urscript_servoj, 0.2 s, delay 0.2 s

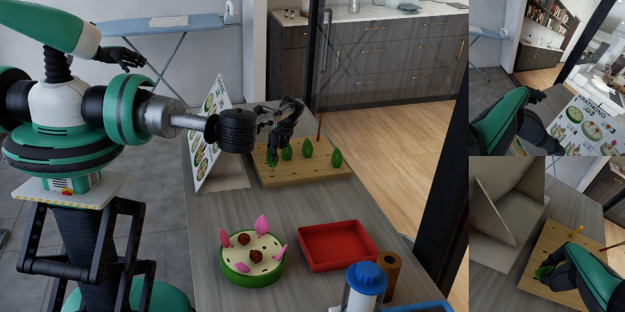R joints 90 109 -97 96 111 -64 -34, 308 -549 99, -31 9 -95, 92 29 -27, 2, tips 15 37 125, 24 53 126, 6 56 126, -10 41 59, -22 41 53. L joints 44 21 -17 115 61 -77 59, 502 9 325, -12 -85 -51, -99 13 2, 96, tips 15 12 123, 21 -106 124, 4 -106 125, -13 -107 122, -28 -104 102. Torso joints 259. Base. Camera -874 -703 867, 82 20 -54, 22 -98 -3
servoj([1.5698, 1.9102, -1.6896, 1.6739, 1.9395, -1.1169, -0.5871]) # right
rq_move(249) # right
set_thumb([0.015, 0.037, 0.125]) # right
set_index([0.024, 0.053, 0.126]) # right
set_middle([0.006, 0.056, 0.126]) # right
set_ring([-0.010, 0.041, 0.059]) # right
set_little([-0.022, 0.041, 0.053]) # right
servoj([0.7605, 0.3672, -0.2905, 2.0105, 1.0689, -1.3405, 1.0325]) # left
rq_move(0) # left
set_thumb([0.015, 0.012, 0.123]) # left
set_index([0.021, -0.106, 0.124]) # left
set_middle([0.004, -0.106, 0.125]) # left
set_ring([-0.013, -0.107, 0.122]) # left
set_little([-0.028, -0.104, 0.102]) # left
set_torso([0.259])
set_base([0.000, 0.000, 0.0000])

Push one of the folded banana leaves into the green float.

servoj([1.5368, 1.9969, -1.6204, 1.7998, 1.7994, -1.0114, -0.0804]) # right
rq_move(255) # right
set_thumb([0.016, 0.048, 0.122]) # right
set_index([0.023, 0.047, 0.124]) # right
set_middle([0.006, 0.051, 0.124]) # right
set_ring([-0.011, 0.042, 0.057]) # right
set_little([-0.021, 0.041, 0.053]) # right
servoj([0.7588, 0.3673, -0.2911, 2.0095, 1.0684, -1.3391, 1.0313]) # left
